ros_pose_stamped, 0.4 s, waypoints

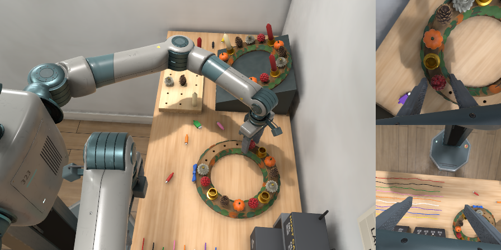R 413 -102 377, 0 0 -100, 0 100 0, 128. L 716 322 45, 0 0 -100, -63 -77 0, 56. Base. Camera 578 -341 1091, -9 57 -82, 99 14 -1
right_pose: {position: {x: 0.4130, y: -0.1015, z: 0.3772}, orientation: {x: 0.000, y: -1.000, z: 0.001, w: 0.001}}
right_gripper: {position: 0.1280}
left_pose: {position: {x: 0.7161, y: 0.3222, z: 0.0449}, orientation: {x: 0.942, y: -0.336, z: -0.002, w: 0.000}}
left_gripper: {position: 0.0555}
base: {forward: 0.0000, left: 0.0000, turn_left: 0.000}

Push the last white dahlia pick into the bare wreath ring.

right_pose: {position: {x: 0.4124, y: -0.1015, z: 0.3776}, orientation: {x: 0.000, y: -1.000, z: 0.000, w: 0.001}}
left_pose: {position: {x: 0.7007, y: 0.3332, z: 0.1173}, orientation: {x: 0.942, y: -0.337, z: -0.002, w: 0.001}}
base: {forward: -0.0001, left: 0.0002, turn_left: 0.000}
